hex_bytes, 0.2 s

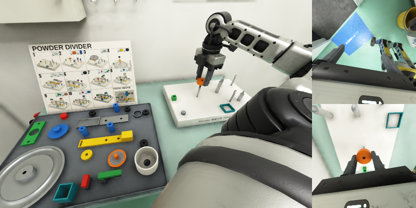R 202 279 466, 0 100 0, 37 0 -93, 42. L -428 225 -287, 0 100 0, 68 0 73, 110. Base. Head -47 42. Camera 422, 0 67 74, 100 0 0

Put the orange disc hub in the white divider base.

7F47FB81E800800800B9E800800800800800800000800800800800800
